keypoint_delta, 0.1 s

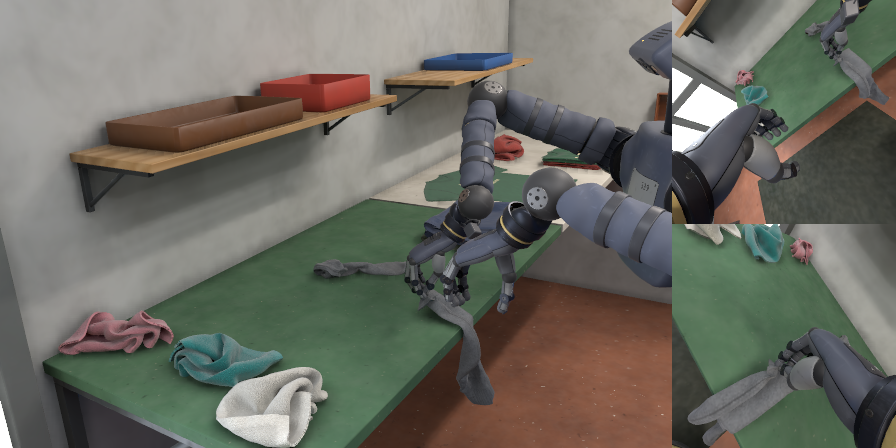R 165 593 1261, 0 100 0, -100 0 7, 0, tips 14 51 120, 23 55 125, 3 58 126, -13 52 121, -28 53 109. L 210 454 928, 0 100 0, 77 0 -64, 52, tips 15 -13 124, 21 -80 125, 4 -80 125, -13 -81 122, -27 -83 109. Base. Camera 647, -2 32 95, 100 5 0

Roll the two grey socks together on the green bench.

R465502503499500499499500499t507528481i497479489m502487493r500500500l500500500 L501500500503500497496500502t500500500i500500500m500501500r500500500l500500500 B500500500
